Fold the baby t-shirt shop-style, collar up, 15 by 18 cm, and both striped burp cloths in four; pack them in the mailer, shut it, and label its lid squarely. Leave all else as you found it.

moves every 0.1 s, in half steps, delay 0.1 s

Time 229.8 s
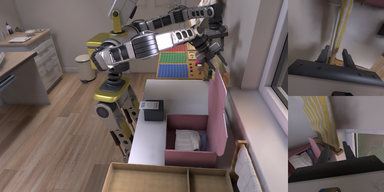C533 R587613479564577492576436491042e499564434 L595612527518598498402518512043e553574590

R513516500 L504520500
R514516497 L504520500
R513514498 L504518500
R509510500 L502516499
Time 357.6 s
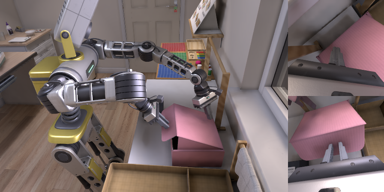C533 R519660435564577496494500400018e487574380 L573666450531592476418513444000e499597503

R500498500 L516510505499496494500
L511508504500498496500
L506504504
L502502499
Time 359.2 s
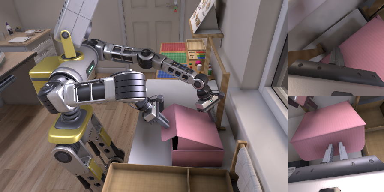C533 R519660435564577496494500400018e487574380 L578670450535591477420516442000e497602497

hold
hold
L501502502
L501508502
L500510500
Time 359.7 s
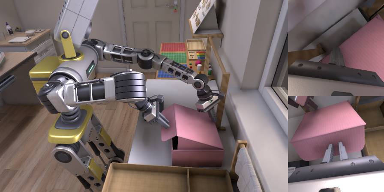C533 R519660435564577496494500400018e487574380 L578670450535591477420516442000e497603496

L501508497
L499508498
L499512498
L500512500
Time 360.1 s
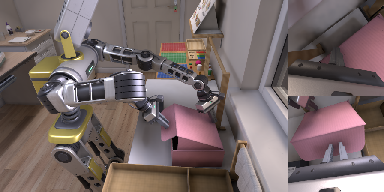C533 R519660435564576496494500400018e487574380 L578671450535591477420516442000e497604495

L499514498
L500514500
L500516500
hold
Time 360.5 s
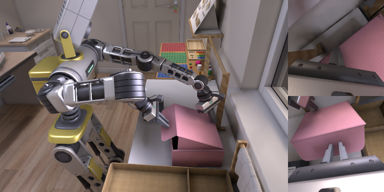C533 R519660435564576496494500400018e487574380 L578671450535591477420516442000e497605494

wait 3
R501502502
R499504503
R497506504
R497508504500498500500
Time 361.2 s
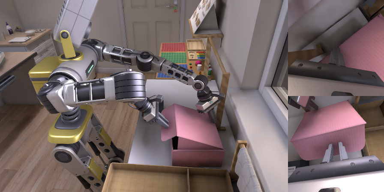C533 R518660436564576496494500400018e488575381 L578671450535591477420516442000e496605494

R499510503
R501512502
R507512501 L499516498
R511510499
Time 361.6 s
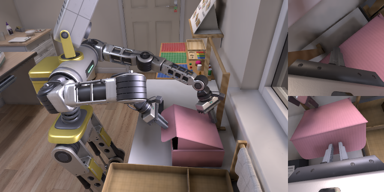C533 R518662436565576496495500400018e488576381 L578671450535591477420516442000e496605494

R513508498
R515506499
R517504498
R517502498
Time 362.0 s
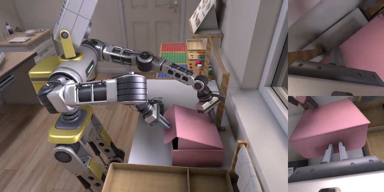C533 R520663436564576496495500400018e488577381 L578671450536591477420517442000e496605494

R517500498 L497516499
R515498499 L497518499
R513496498 L496518500499500503500
R513498498
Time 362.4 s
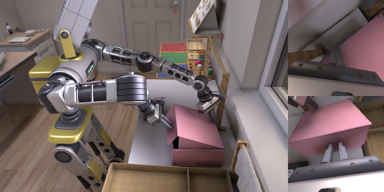C533 R522663436564577496495500400018e488577381 L579671450536590477420517442000e496605493

hold
hold
hold
hold
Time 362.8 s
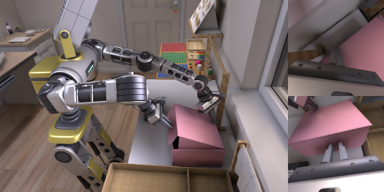C533 R522663436564577496495500400018e488577381 L579671450536590476421516442000e496605494

hold
L493518499
R508498498 L493518499
R511498499e499492498 L493518499502500504500
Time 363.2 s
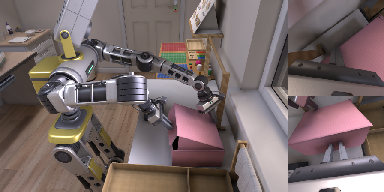C533 R523663436564577496495500400018e488577381 L579672450537590476421517441000e496605494

R513498498502500499500e498492501 L491520500
R513500498
R514498497
R514498497 L493520499
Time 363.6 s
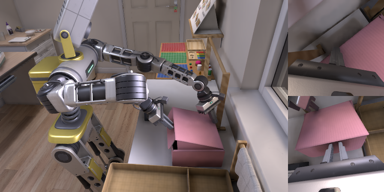C533 R524662436564577497495500400018e488576381 L579672450537590477421517441000e496606494

R515498499
R518498500500500500500
R520496499 L490520498
R520496499 L490522498
